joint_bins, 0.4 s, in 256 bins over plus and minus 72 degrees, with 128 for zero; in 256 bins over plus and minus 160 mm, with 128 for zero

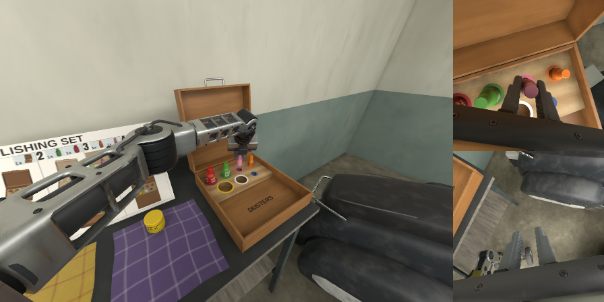R joints 118 87 -82 128 -79 102 43, 338 -340 268, 35 1 -94, 0 -100 -1, 22. L joints 89 6 -91 41 -110 73 56, 678 107 103, 40 12 -91, 30 -95 0, 22. Torso joints 355. Base. Head 15 30. Camera 128 23 453, 84 22 -50, 25 -97 0

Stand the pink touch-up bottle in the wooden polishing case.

128 128 128 128 128 128 128 50 125 127 127 126 127 126 128 0 128 128 128 128 128 128
